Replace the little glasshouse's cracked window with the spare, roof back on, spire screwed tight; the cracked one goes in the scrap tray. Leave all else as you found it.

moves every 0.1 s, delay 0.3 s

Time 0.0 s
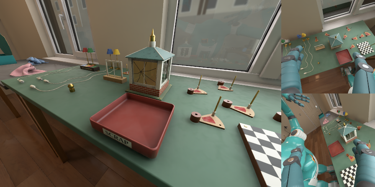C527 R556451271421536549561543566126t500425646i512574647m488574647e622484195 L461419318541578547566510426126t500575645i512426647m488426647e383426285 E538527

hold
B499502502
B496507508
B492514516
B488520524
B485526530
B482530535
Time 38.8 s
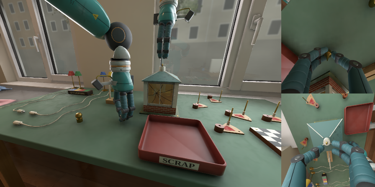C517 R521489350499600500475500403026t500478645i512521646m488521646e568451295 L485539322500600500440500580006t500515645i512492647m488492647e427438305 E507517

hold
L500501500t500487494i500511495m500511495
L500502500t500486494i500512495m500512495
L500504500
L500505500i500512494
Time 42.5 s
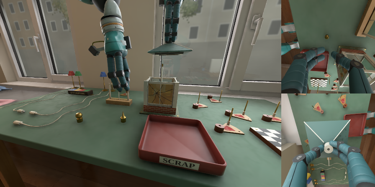C517 R532474348500600501477501403012t500483645i512511646m488515647e580438289 L488511324521598495536497593011t500514644i512485646m488486646e409435298 E507517

R562500485e544502474 L511485508516548485500t500511505m500492503
R560499485e539502473 L514490510517548485500
R556499486 L516494511519547484500
R545499490 L519496512522546483500
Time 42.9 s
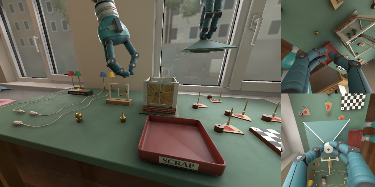C517 R560474341500600501477501403012t500484644i512511645m488515647e602437279 L492501327537593492586470542010t500514644i512486646m488487646e405440297 E507517

R529500493 L521501512524545483500
R514499497500500500500 L521503511526544483500
L521506509527542482500
L522508507529540481500e507528506
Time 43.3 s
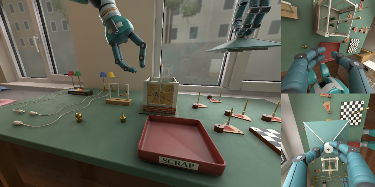C517 R582473336500600501477501403012t500484644i512511645m488515647e612438270 L500498332551585488579448468015t500517646i512485646m488485646e407449301 E507517

R499500500 L522510505530539481500e508527505
L521511502531536482500
L520512500530533483500
L515511499524525486500
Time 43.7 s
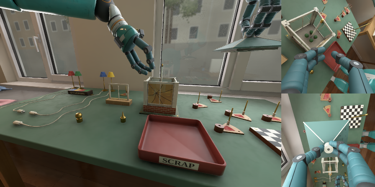C517 R584473336500600501477501403012t500484644i512511645m488515647e613438270 L510501335565575484527459413015t500517646i512485646m488485646e410461303 E507517

L510507500517517490500
L505503500509509495500
hold
hold
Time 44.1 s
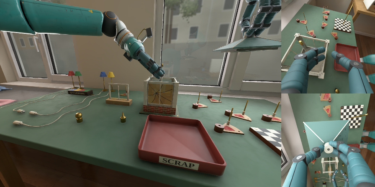C517 R584473336500600501477501403012t500484644i512511645m488515647e613438270 L517505336574565482480495402015t500517646i512485646m488485646e413472304 E507517

hold
L500510501500499500500t500494500i500505500m500504500
L500520502
L500523502t500494500i500505500m500505500
L500519501t500494500i500505500m500505500
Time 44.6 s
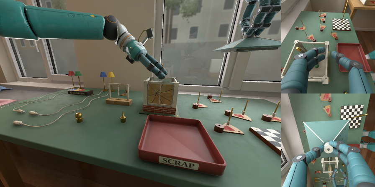C517 R584473336500600501477501403012t500484644i512511645m488515647e613438270 L518506336574564482475501403015t500517646i512485646m488485646e413473304 E507517

L500511500t500494500i500505500m500505500
L500504500t500497500i500505500m500505500
Lt500496498i500503499m500502499
Lt500490495i500507497m500506497
